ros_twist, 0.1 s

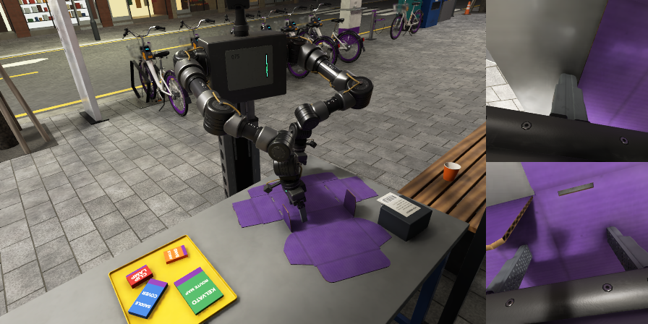R 595 -17 17, 2 22 -97, -100 9 0, 100. L 368 89 14, -1 -12 -99, 100 -10 1, 0. Base. Camera 1381 -476 747, -82 27 -50, 35 94 -7

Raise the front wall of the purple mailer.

right_twist: {linear: {x: 0.000, y: 0.000, z: 0.000}, angular: {x: 0.00, y: 0.00, z: 0.00}}
right_gripper: {position: 0.100}
left_twist: {linear: {x: 0.053, y: -0.003, z: 0.002}, angular: {x: 0.00, y: 0.00, z: 0.00}}
left_gripper: {position: 0.000}
cmd_vel: {linear: {x: 0.000, y: 0.000}, angular: {z: 0.00}}
